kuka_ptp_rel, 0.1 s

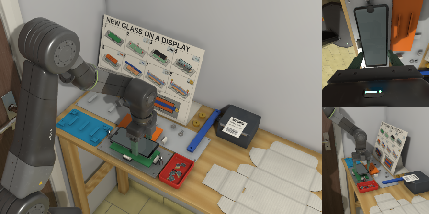R joints 38 34 98 0 49 84, 363 -315 53, 0 1 -100, 85 -53 0, 74. Torso joints 441. Camera -493 -339 1051, 72 -3 -69, -2 -100 2

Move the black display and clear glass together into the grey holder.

PTP_REL {A1 -2.18, A2 0.07, A3 -1.32, A4 0.02, A5 1.25, A6 2.18}
GRIP(70.2)
